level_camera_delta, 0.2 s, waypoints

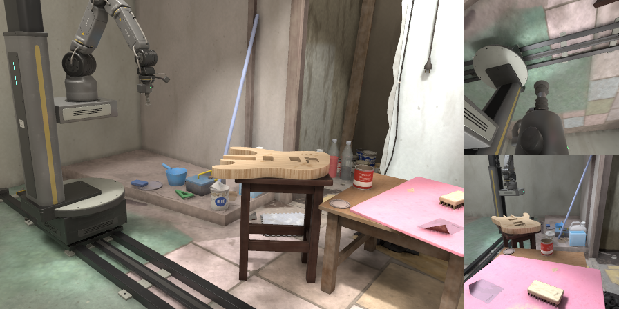R -362 245 1635, 0 100 0, 75 0 -66, 40. Base. Camera 962, 1 27 96, 100 -2 0

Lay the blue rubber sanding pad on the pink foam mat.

R500500500500500500500 B500508500
